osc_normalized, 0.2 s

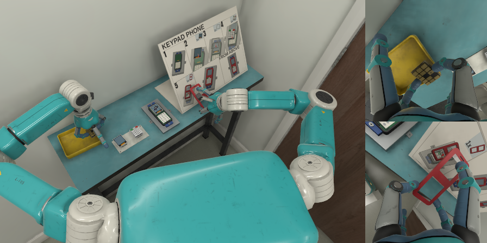R 469 -133 69, 58 21 -79, 42 -90 8, 42, tips 0 -28 123, 75 0 121, 0 28 123, -75 0 121. L 442 316 43, 0 -1 -100, 54 -84 1, 33, tips 0 23 111, 89 0 114, 0 -23 111, -88 0 116. Base. Camera -126 124 855, 56 -15 -82, -20 -98 4

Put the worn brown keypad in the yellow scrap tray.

[0.000, 0.000, 0.000, 0.000, 0.000, 0.000, 0.57, 0.000, 0.000, 0.000, 0.000, 0.000, 0.000, 0.000, 0.000, 0.000, 0.000, 0.000, 0.000, -0.024, 0.170, -0.001, 0.016, 0.003, 0.022, 0.54, 0.000, 0.000, 0.000, 0.000, 0.000, 0.000, 0.000, 0.000, 0.000, 0.000, 0.000, 0.000, 0.000, 0.000, 0.000]
